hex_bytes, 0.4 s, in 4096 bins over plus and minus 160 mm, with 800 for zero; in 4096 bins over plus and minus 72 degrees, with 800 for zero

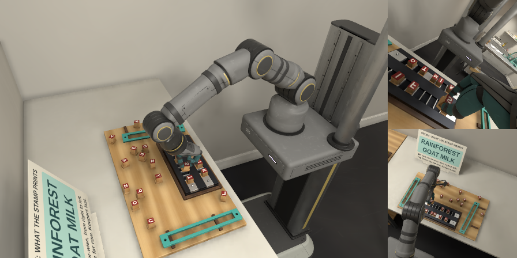R 10 663 638, -12 99 10, 96 9 27, 6, tips 13 26 104, 14 51 105, 6 38 53. Base. Camera 754, 3 63 77, 100 -5 0

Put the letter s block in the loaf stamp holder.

7EF81781380E8007BBFFF800800800800800800800800800800800800
